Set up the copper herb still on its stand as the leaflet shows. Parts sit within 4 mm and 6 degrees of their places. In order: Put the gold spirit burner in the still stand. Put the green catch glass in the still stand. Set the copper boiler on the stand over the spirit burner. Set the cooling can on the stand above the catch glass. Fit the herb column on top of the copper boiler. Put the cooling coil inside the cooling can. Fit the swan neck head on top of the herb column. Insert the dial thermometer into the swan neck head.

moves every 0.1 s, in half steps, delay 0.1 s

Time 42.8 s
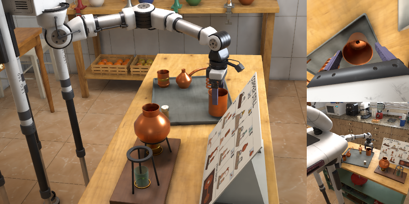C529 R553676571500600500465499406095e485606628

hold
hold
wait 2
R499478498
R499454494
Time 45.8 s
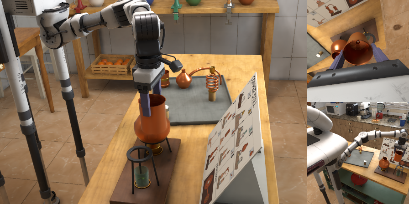C529 R488631473500600500465500406075e473584559

R461538471498500501500
R483528489
R496514497
R500506500
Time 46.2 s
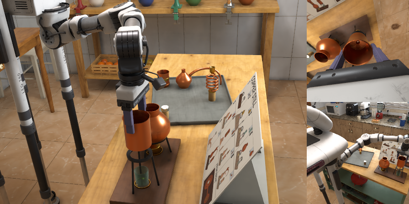C529 R481639467499600500465499406075e472587556

hold
hold
hold
hold
hold
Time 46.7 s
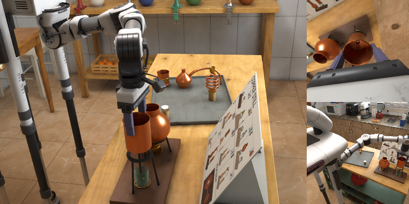C529 R481639467499600500465499406075e472587556

R498508501
R498520501
R500524500
R500520500
R500514500
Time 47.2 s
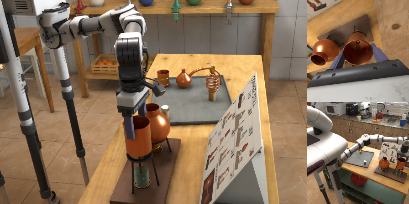C529 R481643467499600500465499406075e473589557

R500512500502500499500
R500506500
hold
hold
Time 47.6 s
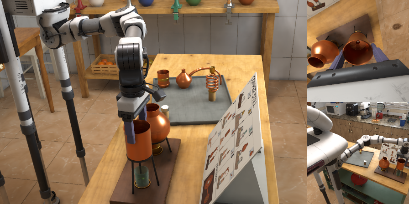C529 R481646467499600500465500406075e473590556

hold
hold
hold
hold
R500500500500500500516
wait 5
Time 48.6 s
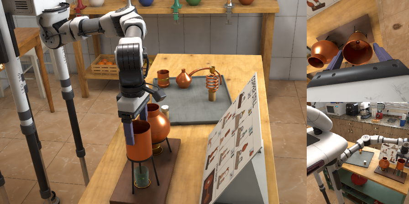C529 R481646467499600500465500406091e473590556

R500490500
R500470500
R500452504
R500444512
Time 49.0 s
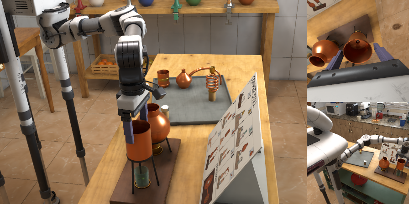C529 R481642467500600500465500406091e472588556

R503450535
R507466567
R512484594
R513496607
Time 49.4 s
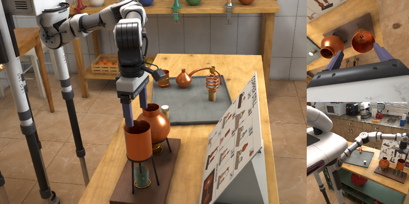C529 R482633477500600500465500406091e477582569

R513504611
R511510612
R511516612501500502496
R512518614
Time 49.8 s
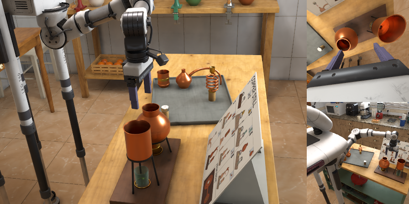C529 R485634500500600500465500406091e483580593

R512520614500500500494e508510614
R511520612
R511522612501500502500
R511522612
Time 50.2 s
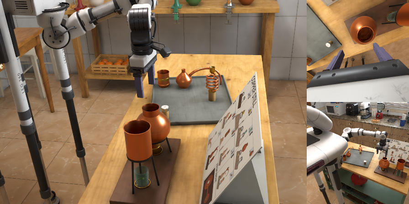C529 R487637521500600499465500406085e484581611

R513524611501500502495
R513524611
R512524610
R510526611
